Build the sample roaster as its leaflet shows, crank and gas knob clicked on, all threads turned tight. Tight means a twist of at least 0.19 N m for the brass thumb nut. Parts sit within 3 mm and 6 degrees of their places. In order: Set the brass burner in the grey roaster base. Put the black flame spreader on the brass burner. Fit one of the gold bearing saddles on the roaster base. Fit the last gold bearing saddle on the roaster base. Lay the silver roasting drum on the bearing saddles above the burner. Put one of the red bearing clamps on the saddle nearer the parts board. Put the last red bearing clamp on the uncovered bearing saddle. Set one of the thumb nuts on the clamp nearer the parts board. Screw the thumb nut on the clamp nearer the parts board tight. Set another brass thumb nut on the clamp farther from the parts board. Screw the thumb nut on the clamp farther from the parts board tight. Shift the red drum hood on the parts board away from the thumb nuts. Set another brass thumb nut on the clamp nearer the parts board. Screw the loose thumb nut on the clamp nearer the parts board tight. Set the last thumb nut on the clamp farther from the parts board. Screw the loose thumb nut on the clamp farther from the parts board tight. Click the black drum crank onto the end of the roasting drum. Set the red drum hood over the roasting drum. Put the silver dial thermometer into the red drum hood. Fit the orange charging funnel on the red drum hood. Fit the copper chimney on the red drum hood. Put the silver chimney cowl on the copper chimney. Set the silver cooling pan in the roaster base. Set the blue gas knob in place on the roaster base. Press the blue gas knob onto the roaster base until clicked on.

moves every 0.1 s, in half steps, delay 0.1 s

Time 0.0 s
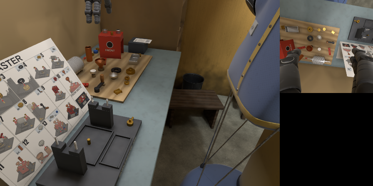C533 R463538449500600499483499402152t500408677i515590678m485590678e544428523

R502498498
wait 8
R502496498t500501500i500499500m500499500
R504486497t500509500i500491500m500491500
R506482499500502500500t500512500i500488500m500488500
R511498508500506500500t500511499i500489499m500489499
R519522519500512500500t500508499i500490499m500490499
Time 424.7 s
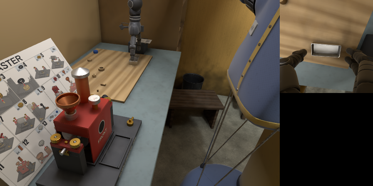C533 R494604520499600500513500599122t500427677i515571678m485572678e575480580

R503508495
R503518495
R501522496
R499522496e498532510
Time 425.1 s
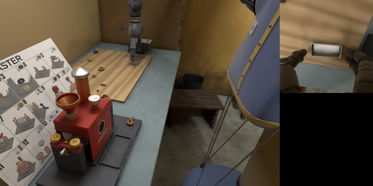C533 R495607520499600500513500599122t500427677i515571678m485572678e575481581

R502518498e499534510
R502514500e501530510
R502508498
R501506496
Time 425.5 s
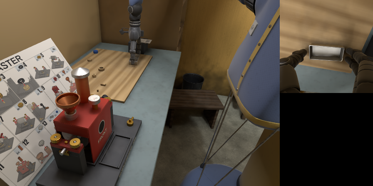C533 R494612520499600500513500599122t500427677i515571678m485572678e574487582

R501502496
hold
hold
Rt500506500i500497500m500495500
Rt500507500i500496500
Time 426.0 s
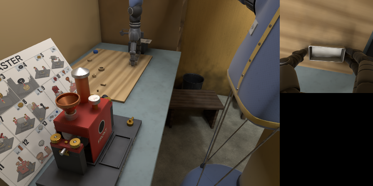C533 R494613520499600500513500599122t500427677i515571678m485572678e573487582

Ri500496500m500494500
Rt500502500i500496500m500494500
Ri500496500m500494500
Rt500501500i500496500m500494501
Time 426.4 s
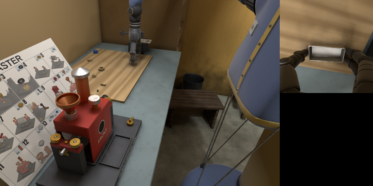C533 R494613520499600500513500599110t500433677i515566678m485565678e573487582

Rt500498500i500496500m500500501
Ri500496500m500501500
Rt500501500i500501500m500500499
Rt500507500i500497500m500496500
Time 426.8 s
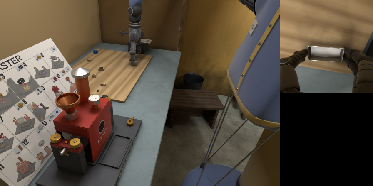C533 R494613520499600500513500599109t500431677i515563678m485563678e573487582

Rt500512500i500493500m500492500
Rt500514500i500490500m500490500
Rm500490501
R502494498t500514500i500488500m500488500
R502492498
R501482496500502500500
R501474492500504500500
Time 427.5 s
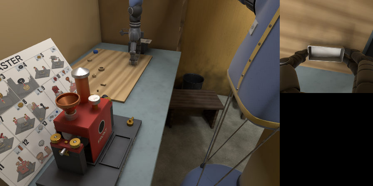C533 R494612520499600500513500599105t500434677i515562678m485562678e574487582

R501468478500512500500
R500466460500520500500
R497466440500530500500
R497464426500540500500e460478474
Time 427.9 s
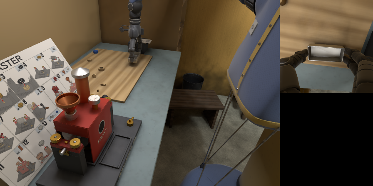C533 R494606515499600500522500598105t500434676i515562678m485561678e572485581

R497464411500548500500e451472467
R498462401500552500500e441470458
R497462395500556500500
R496462393500558500500
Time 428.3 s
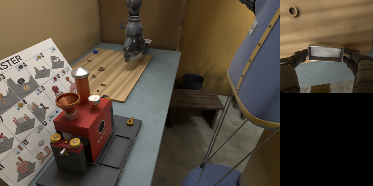C533 R493599497499600500554500584105t500434676i515562678m485561678e561478573

R495464396500556500500
R497464395498556500500e439476446
R497464395498558500500e441474442
R497462395498558500500e442476438
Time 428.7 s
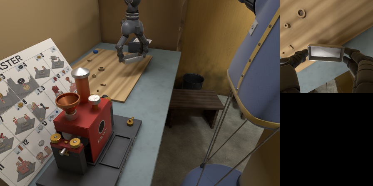C533 R492592474499600501584500554105t500434676i515562678m485561678e546472561

R496464393500556500500e442474434
R495464396500556500500e450448419
R497464395498556500500e457444415
R497464395498558502500e456464424
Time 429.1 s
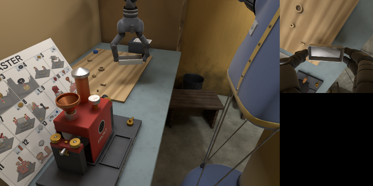C533 R491584451500600501599500514105t500434676i515562678m485561678e533463544

R497464395498558502500e455482428
R495464396498556500500e455488426
R495466396498556500500e456490424
R495466396500556500500e458490423
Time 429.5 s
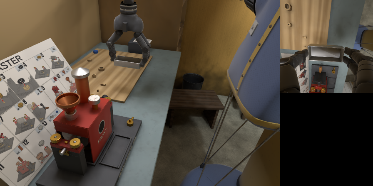C533 R490576426499600500594501466105t500434676i515562678m485561678e520455521

R499464395500556500500e462492421
R496464393498556500500e470486418
R496464393498558500500e484460407
R497464395498558502500e488460405
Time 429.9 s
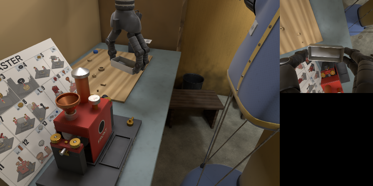C533 R489570406500600500575500434105t500434676i515562678m485561678e514452506

R497464395500556502500e483480412
R497466395498556500500e478498416
R494466394498556502500e478502416
R495468396498558502500e491484408
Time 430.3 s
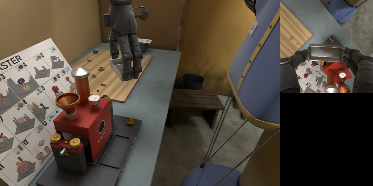C533 R488563383500600500541500409105t500434676i515562678m485561678e511446485

R496478391498558500500e499476399
R498492391498556500500e492496402
R498526403500550502500
R496560420500544502500
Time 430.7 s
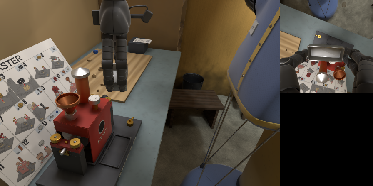C533 R487558360500600500498500400105t500434676i515562678m485561678e509442463

R496586448498530502500
R500600472498516502500e463570471
R503604492e465568485
R504604497498500500500e468568491
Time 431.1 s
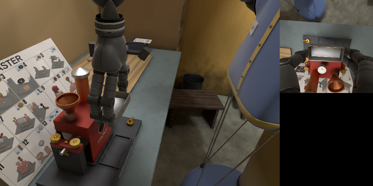C533 R486575348500600501474501403105t500434676i515562678m485561678e502455450

R502594502e471564496
R502582502e470572500
R502564500e476562500
R502550500e484546498
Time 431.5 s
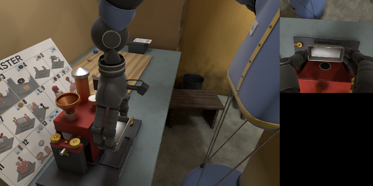C533 R486596347500600500474500403105t500434676i515562678m485561678e495470448

R502534500
R504524499
R502514500
hold
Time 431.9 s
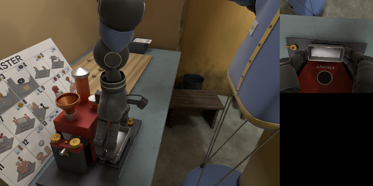C533 R486606347500600500474500403105t500434676i515562678m485561678e493478447

hold
hold
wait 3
R504498501
hold
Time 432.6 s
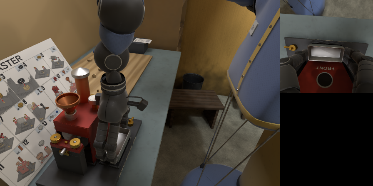C533 R486606347500600500474500403105t500434676i515562678m485561678e493477447

R502498500
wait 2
R502500498
R499504496
R497506496
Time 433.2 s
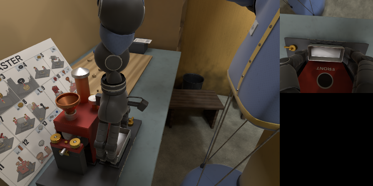C533 R486607347500600500474500403105t500434676i515562678m485561678e493478447

R497506496
R500506498
R500506500
R500506500
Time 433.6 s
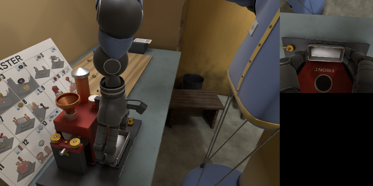C533 R485609347500600500474500403105t500434676i515562678m485561678e492479446

R502506500
R502506500
R502506500
R502506498
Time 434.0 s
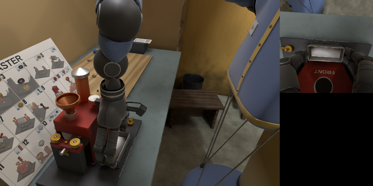C533 R485610347500600500474500403105t500434676i515562678m485561678e492480446

hold
R502498500
hold
hold
hold
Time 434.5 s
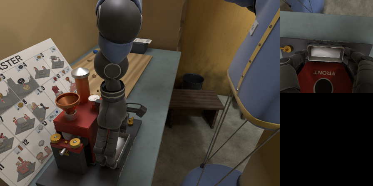C533 R485611347500600499474499403107t500432676i515562677m485562678e492481446

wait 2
Rt500514501i500490501m500491501
Rt500506500i500495500m500496500
Rt500499500i500500499m500499500
Rt500498500i500501500m500501500
Rt500498500i500503500m500503500
Rt500497500i500504500m500504500
Rt500493500i500508500m500509500
Rt500495500
Rt500498500
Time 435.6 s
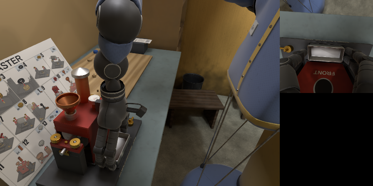C533 R485611347500600500474500403121t500426676i515570678m485570678e492481446

hold
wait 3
R502490500
R502478500
R502464500
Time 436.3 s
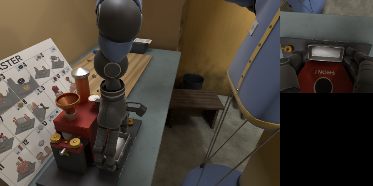C533 R485609347500600500474500403122t500427676i515571678m485572678e492480447

R502452498
R502460498
hold
R502496500
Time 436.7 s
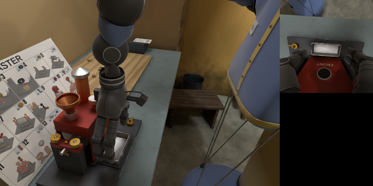C533 R485602347500600500474499403122t500427676i515571678m485572678e493476448

hold
Rt500503500i500498500m500498500
R502484498t500512500i500490500m500490500
R502462498t500514500i500487500m500487500
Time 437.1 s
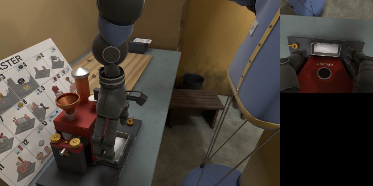C533 R485602347500600500474500403119t500429676i515570678m485570678e493476448

R502434500t500509500i500487500m500487500e515458508
R504408499t500504500i500487500m500487500e522440511
R502394498t500503500i500487500m500487500e526436512
R502390498t500505500i500487500m500488500e526440512
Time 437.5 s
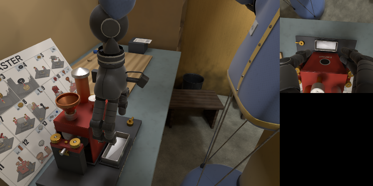C533 R486586347499600499474499403091t500440676i515553678m485553678e496467449

R502390500t500508500i500488500m500488500e528440510
R500390498t500509500i500488500m500488500e531438507
R500392500500502500500t500512500i500488500m500488500e532442509
R501392506t500512500i500489500m500489500e534444511
